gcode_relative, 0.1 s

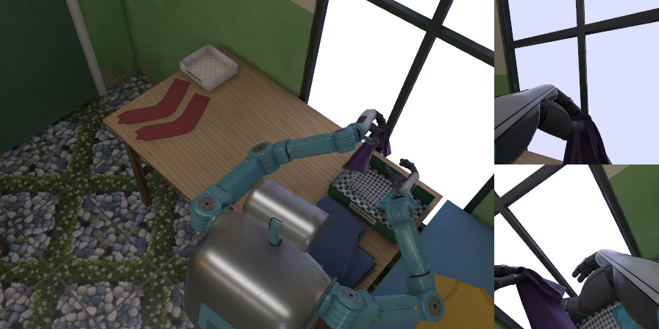R 658 -140 297, 55 79 -26, 82 -57 0, 45, tips 15 17 124, 21 77 126, 4 77 126. L 725 -35 362, 58 -49 -65, -81 -46 -38, 0, tips 16 -42 122, 21 -56 125, 4 -56 124. Base. Camera -381 -228 1538, 48 33 -82, 60 -80 3

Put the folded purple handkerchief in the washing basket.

T1 G91 G1 X0.0 Y0.0 Z0.0 A0.0 B0.0 C0.0 S45.0
